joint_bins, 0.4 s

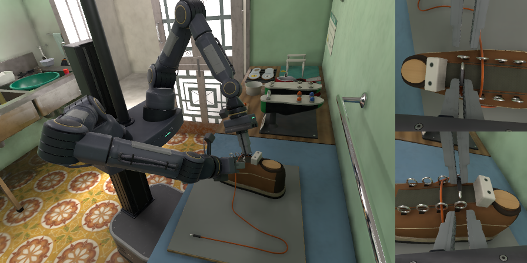R joints 29 65 43 89 5 25 57, 572 -10 126, 23 83 -51, 90 2 44, 14. L joints -24 43 -19 101 34 15 63, 564 62 140, 41 -33 -85, -90 -2 -43, 5. Torso joints 512. Base. Camera 877 -568 672, -54 65 -53, 80 58 -11

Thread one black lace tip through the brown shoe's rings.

127 129 128 127 128 128 128 33 123 131 125 127 129 125 132 0 128 128 128 128
